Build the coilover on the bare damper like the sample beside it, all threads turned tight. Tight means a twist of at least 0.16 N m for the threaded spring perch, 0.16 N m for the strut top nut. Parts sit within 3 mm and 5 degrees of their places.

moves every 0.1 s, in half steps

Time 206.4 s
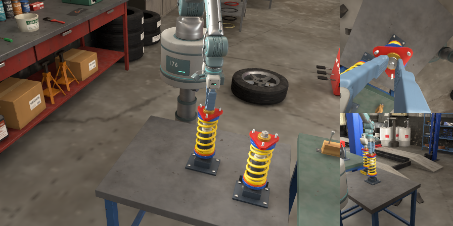C532 R543665537500600500514500599020e537539609

R506502499498614500500
R503502497498614501500
R502502496498614501500
R500502494499612501500
R499502494499612502500
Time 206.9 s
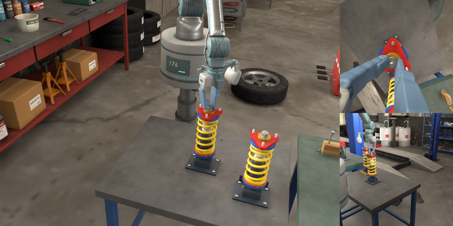C532 R545665535501600500593499536020e538540608

R496502494499614502500
R493502495500614502500
R492502496500608502500
R491502496501602502500
R490502498501590502500
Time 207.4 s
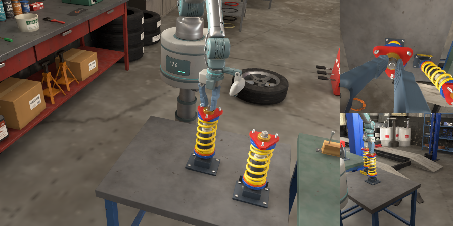C532 R545665533501600499580499439020e537541607

R490502500501580502500
R490502502503572503500
R490502503503570502500
R489502503502570501500
R490502505502570501500
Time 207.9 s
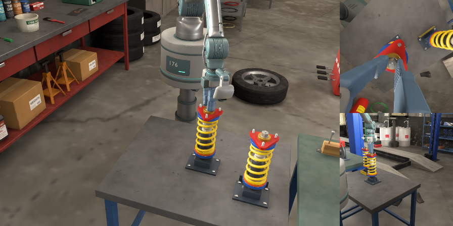C532 R544665532501600499523499403020e537542607

R490502506501570502500
R491502507502568502500
R492502506502560502500
R493502507502552502500
R494502508502546501500
